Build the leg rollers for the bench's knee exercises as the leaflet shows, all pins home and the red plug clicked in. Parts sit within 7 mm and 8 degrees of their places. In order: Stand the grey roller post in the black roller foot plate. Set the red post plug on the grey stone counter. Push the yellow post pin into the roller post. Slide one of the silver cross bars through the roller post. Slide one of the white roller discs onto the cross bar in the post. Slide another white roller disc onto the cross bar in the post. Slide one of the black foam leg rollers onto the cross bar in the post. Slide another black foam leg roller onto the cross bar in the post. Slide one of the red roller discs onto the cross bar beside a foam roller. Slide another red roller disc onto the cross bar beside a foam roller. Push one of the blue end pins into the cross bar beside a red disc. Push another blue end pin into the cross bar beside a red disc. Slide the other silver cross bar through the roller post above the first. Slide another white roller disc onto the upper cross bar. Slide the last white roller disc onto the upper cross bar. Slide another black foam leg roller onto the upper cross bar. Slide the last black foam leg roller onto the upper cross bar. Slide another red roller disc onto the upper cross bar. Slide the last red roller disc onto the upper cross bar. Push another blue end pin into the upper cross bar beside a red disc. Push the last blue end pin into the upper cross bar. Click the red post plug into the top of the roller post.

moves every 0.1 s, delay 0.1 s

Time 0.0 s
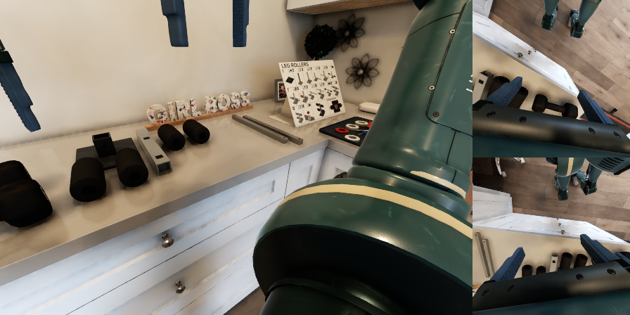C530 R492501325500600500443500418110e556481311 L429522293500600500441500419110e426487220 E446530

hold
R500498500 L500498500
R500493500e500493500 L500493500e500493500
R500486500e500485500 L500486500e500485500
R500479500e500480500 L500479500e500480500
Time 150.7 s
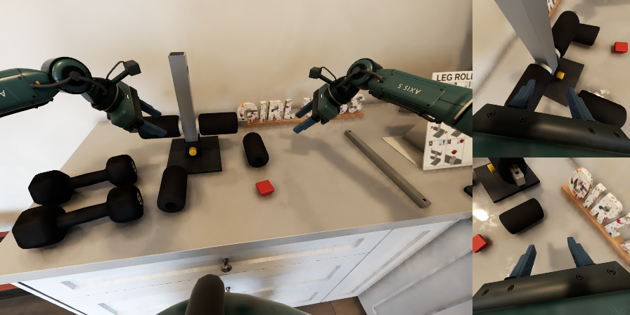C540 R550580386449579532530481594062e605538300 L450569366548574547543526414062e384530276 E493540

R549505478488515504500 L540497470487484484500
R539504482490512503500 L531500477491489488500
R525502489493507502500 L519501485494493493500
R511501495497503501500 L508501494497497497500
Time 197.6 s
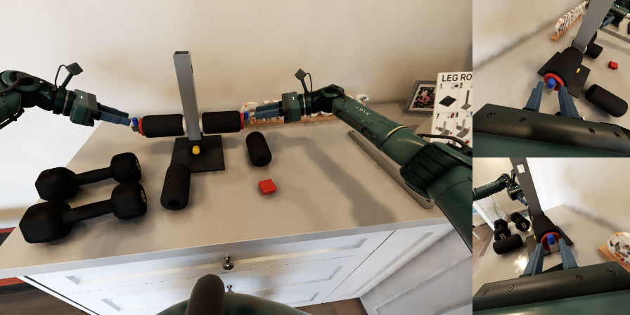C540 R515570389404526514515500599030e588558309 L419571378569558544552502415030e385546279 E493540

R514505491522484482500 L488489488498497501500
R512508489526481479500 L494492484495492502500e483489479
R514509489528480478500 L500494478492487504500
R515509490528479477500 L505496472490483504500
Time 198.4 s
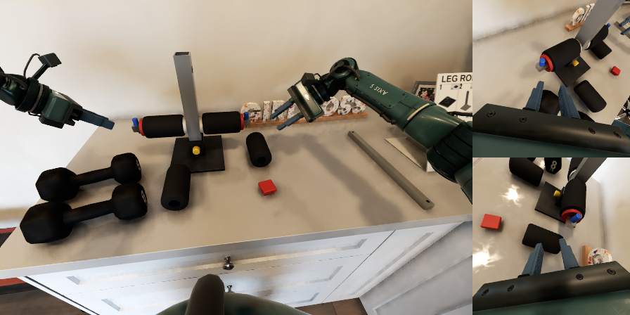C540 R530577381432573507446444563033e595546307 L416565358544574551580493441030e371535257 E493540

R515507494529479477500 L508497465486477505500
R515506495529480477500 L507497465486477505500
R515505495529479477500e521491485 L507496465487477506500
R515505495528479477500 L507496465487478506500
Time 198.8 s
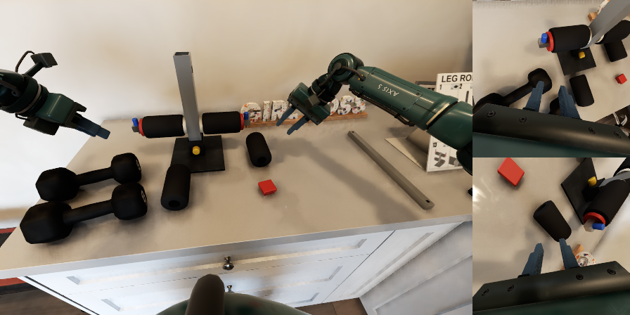C540 R535580379452585522418448523033e601544303 L419563345524585548594492468030e370532254 E493540

R515504496528480477500 L507496466487479505500e505486505
R513504497526481478500 L506496470488481504500e505486505
R511502497524483481500 L506497474490484503500e505488505
R509501497520486484500 L505497479492488503500
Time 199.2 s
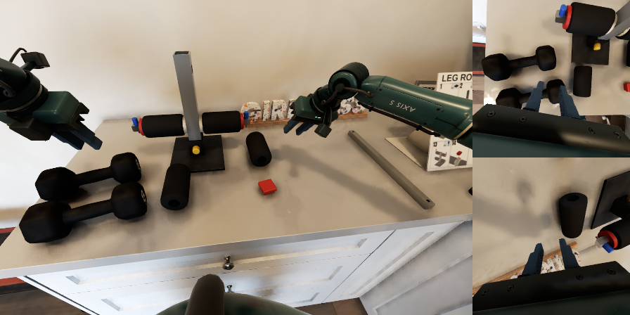C540 R542581377472583549405482476033e610542295 L422561330502594535600497502030e372525255 E493540

R507501497514490489500 L503498486494492502500
R503501499506495495500 L502499494497496501500
hold
R500500501500500500500
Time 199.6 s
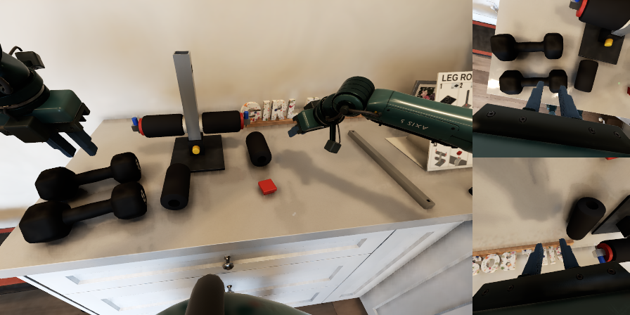C540 R544581376476577560407500463033e613542292 L423560325496596529599500512030e373523257 E493540

hold
L500500500 B500498499
R500500500 B501494494
B501488488
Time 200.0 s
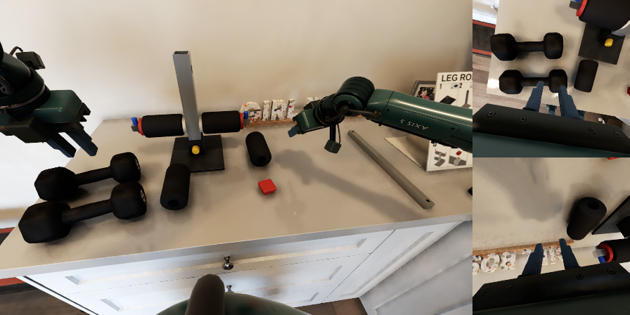C540 R544581376476577560407500463033e613542293 L423560325497596528599500512030e373523257 E493540

B502481481
B503475475
B503470471
B503467468
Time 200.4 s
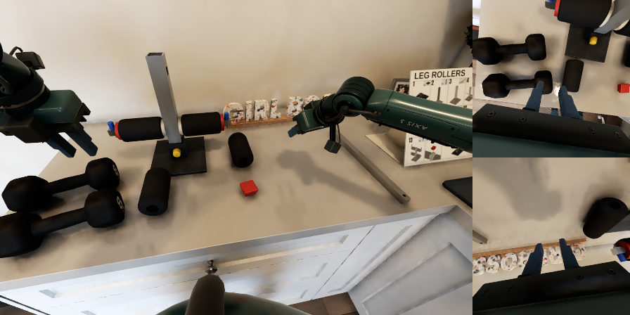C540 R544581376476577560407500463033e613542292 L423560325497596528599500512030e373523257 E493540

B503465466
B503465465
B503466466
B503468468
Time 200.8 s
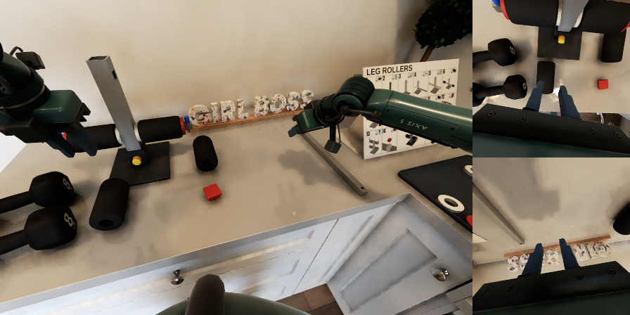C540 R544581376476577560407500463033e610542293 L423560325496596528599500512030e371523254 E493540

B502473472
B502478478
B502484484
B501490490
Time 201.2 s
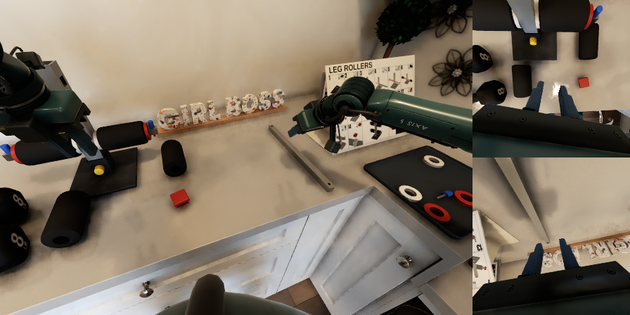C540 R544581376476577560407500463033e613542292 L423560325496596528599500512030e373523257 E493540

hold
hold
hold
hold
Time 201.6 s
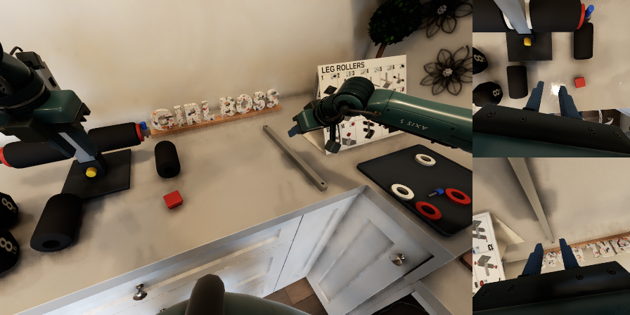C540 R544581376476577560407500463033e613542292 L423560325496596528599500512030e373523257 E493540

hold
hold
hold
R506509499
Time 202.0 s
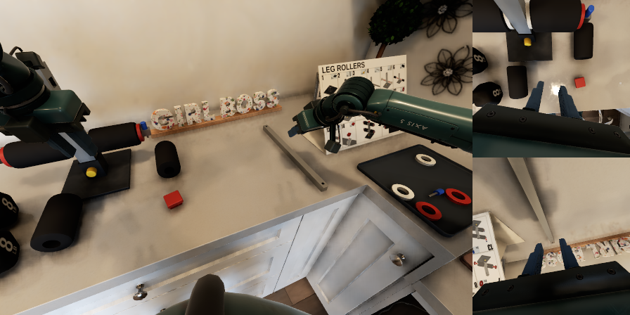C540 R544581376476577560407500463033e613542292 L423560325496596528599500512030e373523257 E493540

R512517498
R514520497
R510517497
R506510498
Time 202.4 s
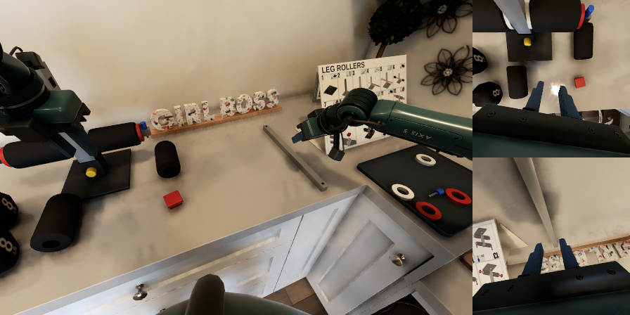C540 R548587375476577560407500463033e615544290 L423560325496596528599500512030e373523257 E493540

hold
hold
R500500500
R500502500
R499512501
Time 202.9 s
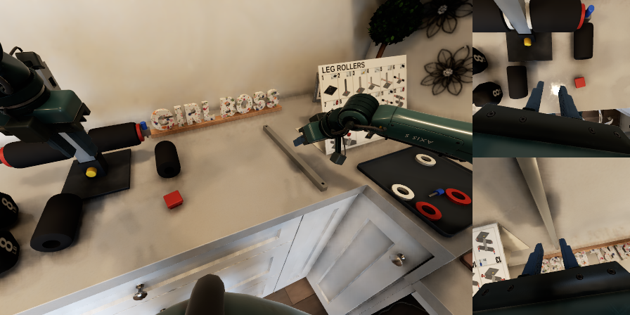C540 R549589375476577560407500463033e616545289 L423560325496596528599500512030e373523257 E493540

R499523501500500499500
R499528501
R499527501
R500526500
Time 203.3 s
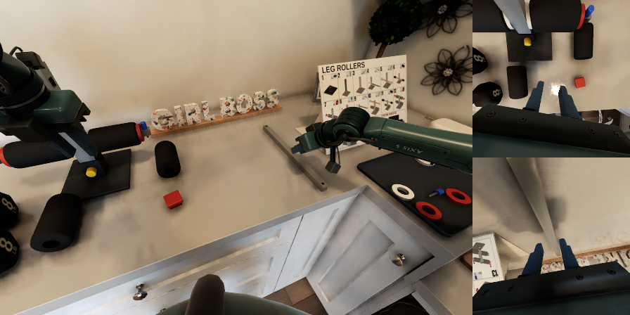C540 R549598375476577560407500463033e615548289 L423560325496596528599500512030e373523257 E493540

R500522499
R500517500
R500513500
R500507500
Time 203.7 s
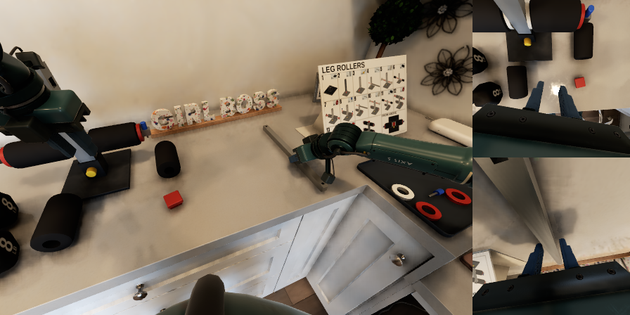C540 R549607375476577560407500463033e614551290 L423560325496596528599500512030e373523257 E493540

hold
hold
R500501500500499500468
hold
hold
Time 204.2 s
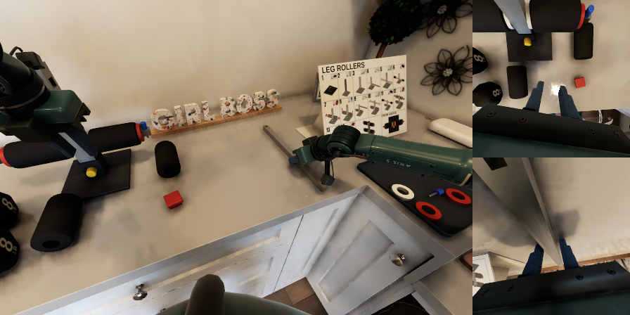C540 R549608375476576560407500462030e614552290 L423560325496596528599500512030e373523257 E493540

hold
hold
hold
R500485500
R499470499499502501500
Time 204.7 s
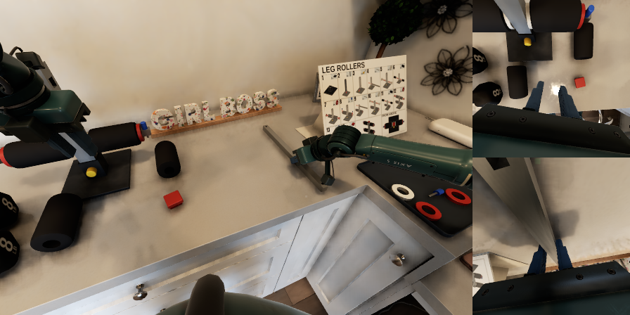C540 R549608375476577559407500462020e615551290 L423560325496596528599500512030e373523257 E493540

R495458494498509505500
R493459485496517510500
R491463480495522513500
R489468477494525515500
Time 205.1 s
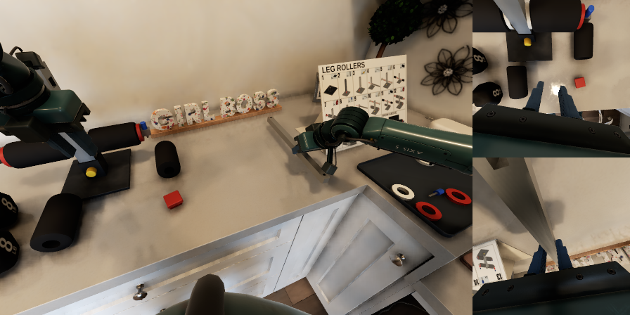C540 R547592371479578559403490479020e616547289 L423560325496596528599500512030e373523257 E493540

R488471477494525516500e502491499
R487471476494525516500e500491501
R488471476494525516500e499491502
R488472476494526516500
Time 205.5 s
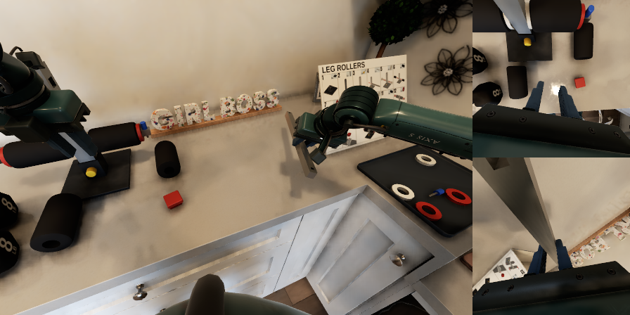C540 R543580360484580557407468518020e615543290 L423560325496596528599500512030e373523257 E493540

R488472477493526516500
R489473478493526516500
R490475480494526515500
R492477482494526515500
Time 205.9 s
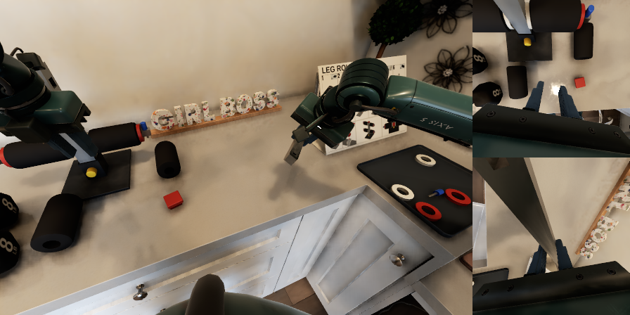C540 R539571352487583554427455551020e613541292 L423561325496596528599500512030e373523257 E493540

R494480484494526515500
R496483487493526515500
R497486490493526514500
R499487493493526514500e496492503
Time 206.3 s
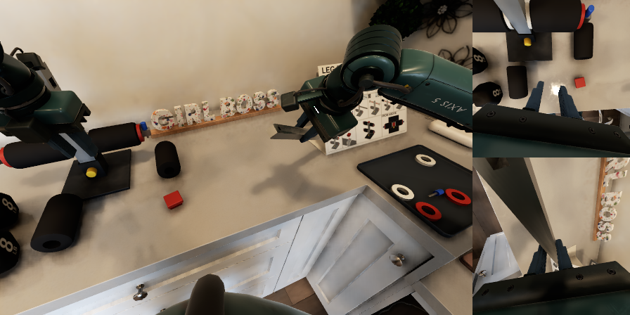C540 R536563345488586549463450578020e611538295 L423561325496596528599500512030e373523257 E493540

R501490495493527513500
R503493497493527513500
R503495499493527513500
R504496500493527513500
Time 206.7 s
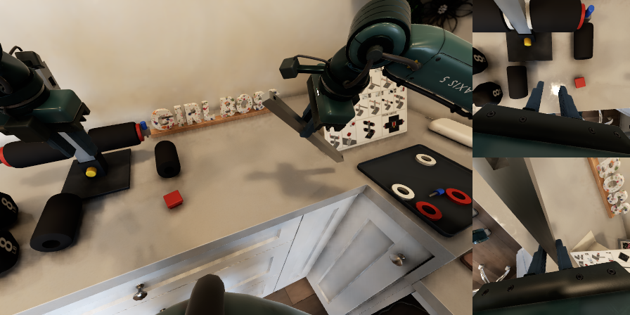C540 R537558342489590543507457590020e609535296 L423560325496596528599500512030e373523257 E493540

R505496501493526512500
R505496500493526512500
R504496500493526512500
R504496500492527512500
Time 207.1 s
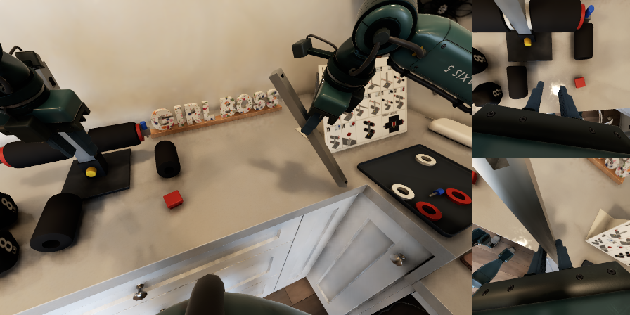C540 R539556342487592536553476581020e609536296 L423560325496596528599500512030e373523257 E493540

R504496501492527512500
R504496501493528513500
R504496501493527513500
R504496501492526512500e504498496
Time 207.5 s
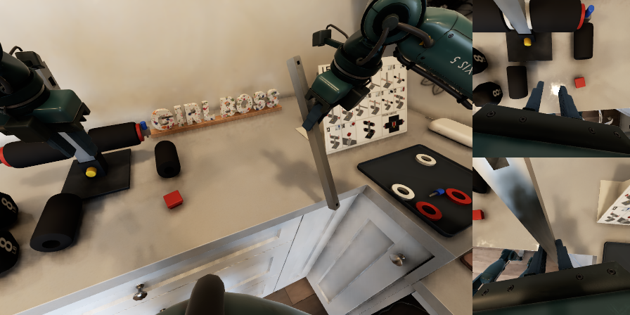C540 R540555343483594531581495559020e610536295 L423560325496596528599500512030e373523257 E493540

R504495501492527512500
R503495501492527512500
R503495501492527513500
R504495501492527513500
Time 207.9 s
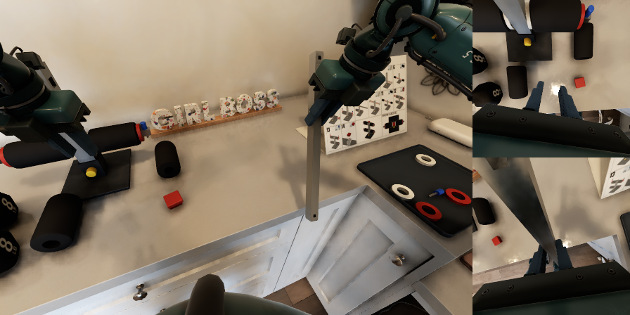C540 R542554343477593527597519517020e612537293 L423560325496596528599500512030e373523257 E493540

R505495501492527513500
R505495502492527513500
R508495503491527513500
R512494503490526512500
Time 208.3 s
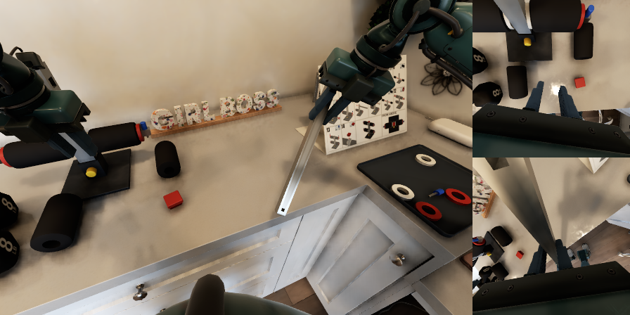C540 R543552344470592527591536481020e614537291 L423560325496596528599500512030e373523257 E493540

R516493504489526513500
R520493505489526513500
R525492505488526513500
R530491506487525513500
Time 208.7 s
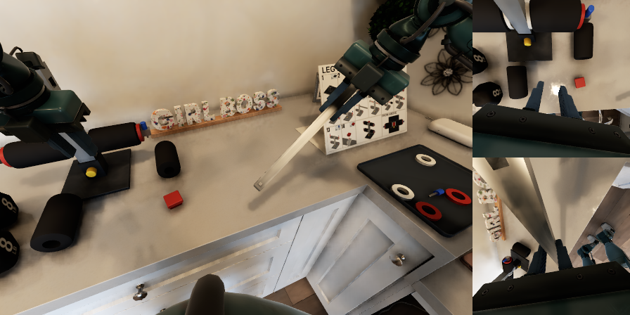C540 R550550346463589526568545443020e618538287 L423560325496596528599500512030e373523257 E493540

R534491507486525513500
R537491508486524513500
R540490509486523513500
R543489510485523513500
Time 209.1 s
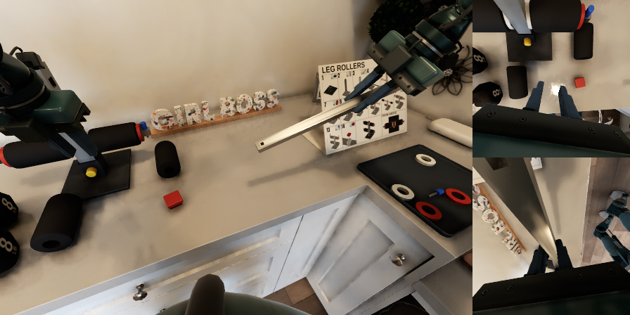C540 R564546349455586523533540414020e621538281 L423560325496596528599500512030e373523257 E493540

R545489510484524513500
R545489510485524513500
R543489510486523513500
R542489510486522513500e498491502
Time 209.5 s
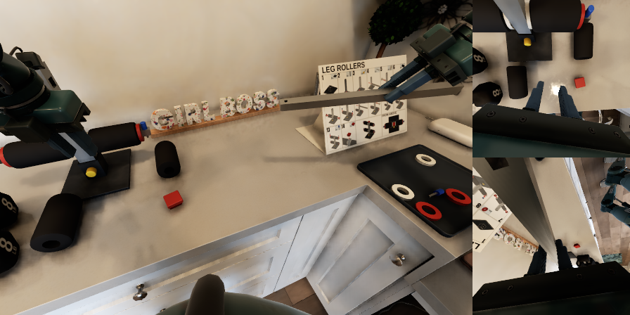C540 R582542354446582521495521402020e622537280 L423560325496596528599500512030e373523257 E493540

R534491508488518511500e497492504
R524493506492513507500
R511496503496506504500
hold
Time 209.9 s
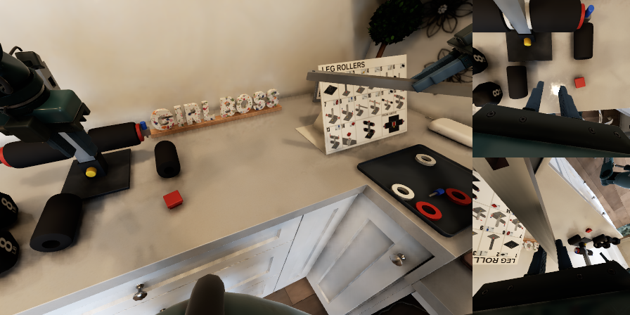C540 R597538357439576522467501406020e621535281 L423560325496596528599500512030e373523257 E493540

R500499500500500500500
hold
hold
R500499500501500501500
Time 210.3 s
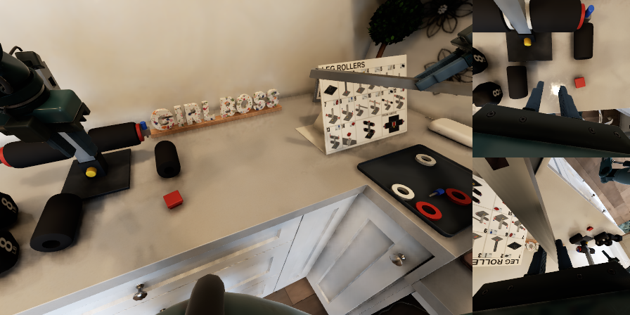C540 R598538358439576522465499406020e621534282 L423560325496596528599500512030e373523257 E493540

B500501506
B500503517
R499498500500500501500 B501505530
B501507541
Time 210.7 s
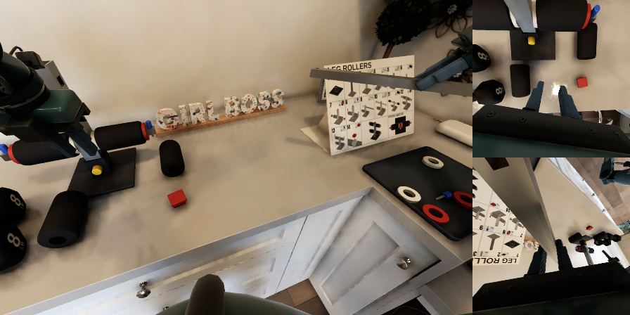C540 R598538358439576522465500406020e621534282 L423560325496596528599500512030e373523257 E493540

B501509551
B500510559
B500511568
B501512574
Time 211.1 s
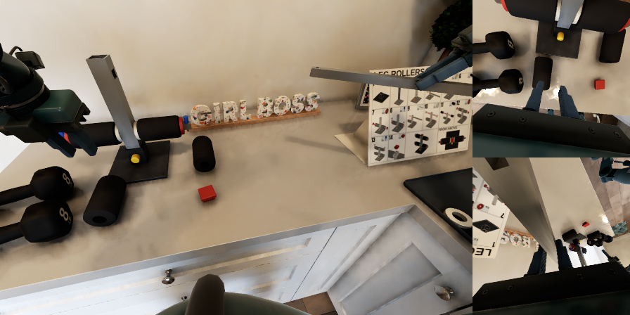C540 R598538358439576522465499406020e623534279 L423560325496596528599500512030e374523260 E493540

B501513578
B501514580
B501514579
B501513577
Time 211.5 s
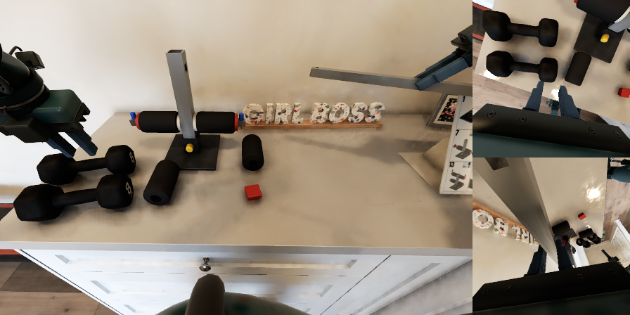C541 R598538358439576522465499406020e623534278 L423560325497596528599500512030e375523260 E493540

R500499499 B500512573
B500511567
B501510559
B501508550
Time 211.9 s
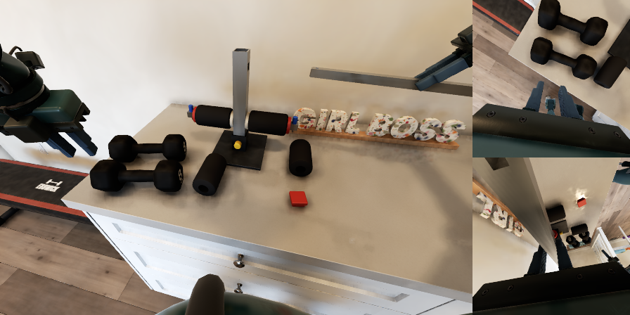C540 R598538358439576522465499406020e623534279 L423560325497596529599500512030e374523259 E493540

B501507541
B500505529
B500503517
hold
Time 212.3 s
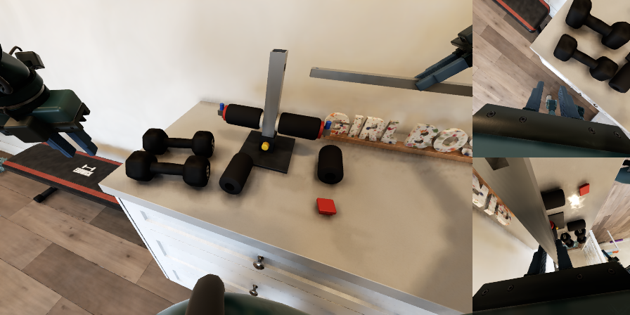C540 R598538358439576522465499406020e622534281 L423560325497596528599500512030e373523257 E493540

hold
hold
hold
hold
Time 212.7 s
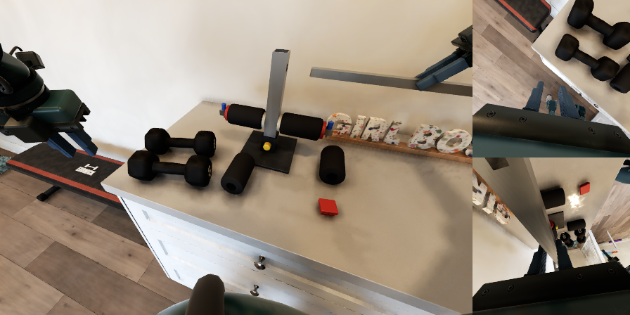C540 R598538358439576522465499406020e621534281 L423560325496596528599500512030e373523257 E493540

R494499508
R489499515500500500500
R485499517
R485498514501500500500
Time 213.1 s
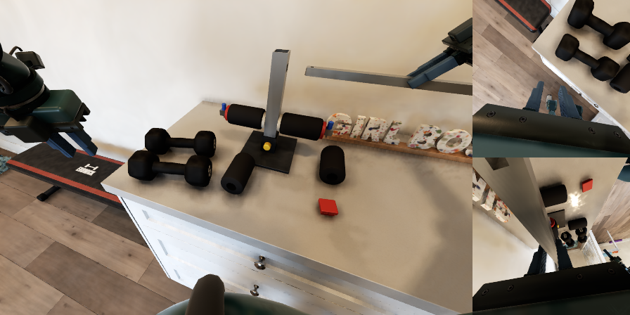C540 R595538362439576522465499406020e619534284 L423560325496596528599500512030e373523257 E493540

R486498510501500500500
R487499507
R492499504
hold
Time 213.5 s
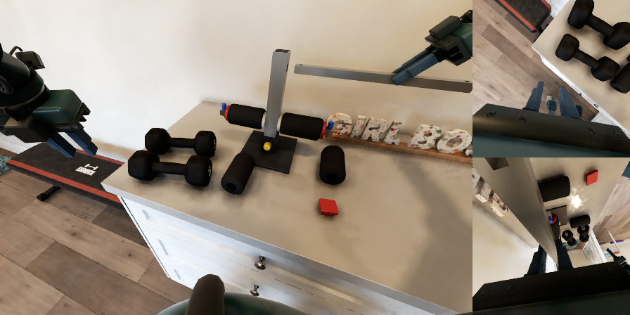C540 R589538366440576523465500406020e616533288 L423560325496596528599500512030e373523257 E493540

hold
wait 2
R499499500
R498499500
R495499501
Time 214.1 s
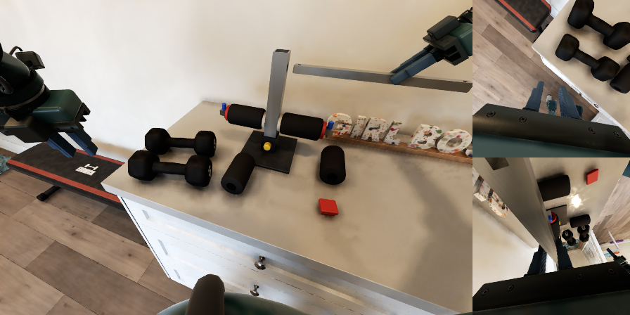C540 R589538366439576523465500406020e616533288 L423560325496596528599500512030e373523257 E493540

R494499501
R494499501501500500500
R495499501
R495498502
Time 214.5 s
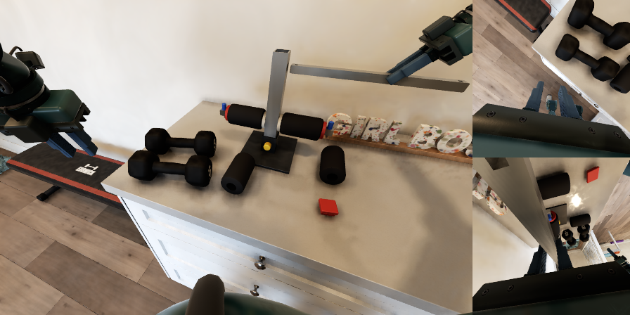C540 R587538366440576523465500406020e616533289 L423560325496596528599500512030e373523257 E493540

R494498502
R494499502
R494499502
R495499502500500500500
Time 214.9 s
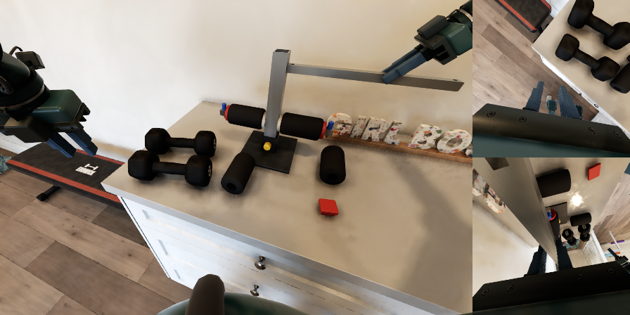C540 R585538367440576523465501406020e615533289 L423560325496596528599500512030e373523257 E493540

R495499502
hold
R498499500
hold
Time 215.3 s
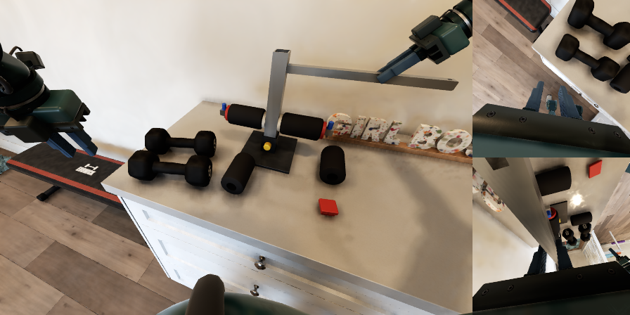C540 R583538368440577523465501406020e614533290 L423560325496596528599500512030e373523257 E493540

hold
R494498502
R486498505
R477498508
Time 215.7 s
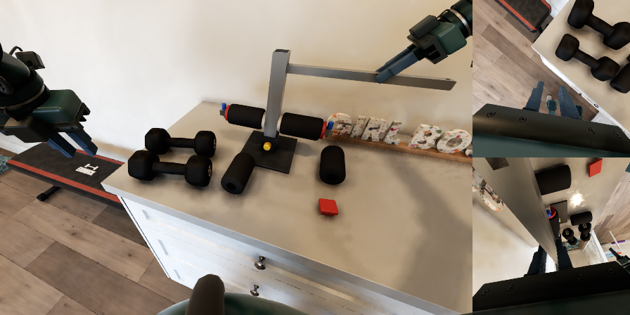C540 R581538369440577523465501406020e614533291 L423560325496596528599500512030e373523257 E493540

R471499511
R462499514
R457499516
R455499517
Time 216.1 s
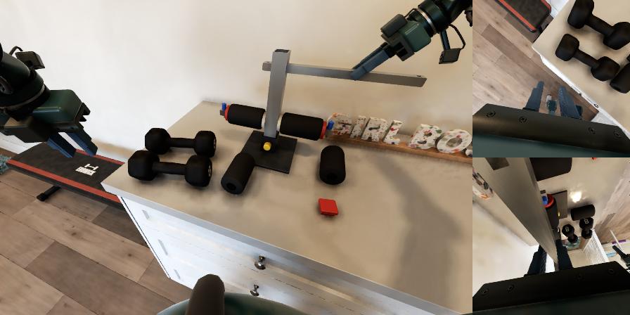C540 R567538374440577523465501406020e609533295 L423560325496596528599500512030e373523257 E493540

R455499517
R454498517
R456498516
R465499513
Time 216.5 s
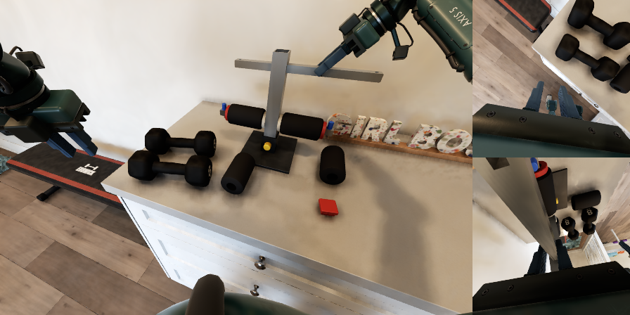C540 R548538381440577523465500406020e599531303 L423560325496596528599500512030e373523257 E493540

R475499509
R486499505
R491498502
R495498501
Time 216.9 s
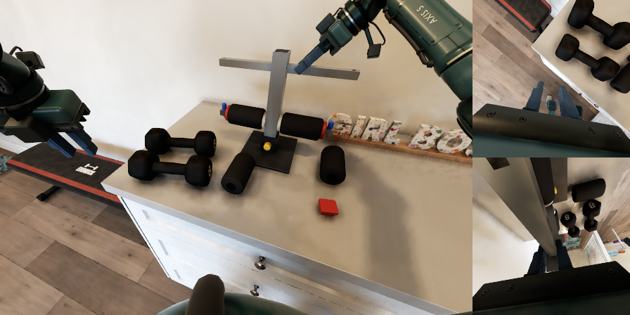C540 R539538385440577523465501406020e592530308 L423560325496596528599500512030e373523257 E493540

R497498501
hold
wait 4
R500498498
hold
